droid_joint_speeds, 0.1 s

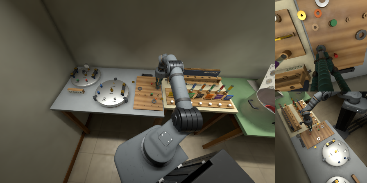R joints 81 -55 72 48 -19 70 137, 536 -377 51, 0 0 -100, 4 100 0, 21. Torso joints 825. Base. Head -28 51. Camera 7 133 833, 55 -30 -78, -47 -88 0

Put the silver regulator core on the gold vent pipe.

[0.03, -0.04, -0.25, 0.12, -0.05, 0.16, -0.05, 0.91, 0.001, 0.000, 0.000, 0.00, 0.00, 0.00]
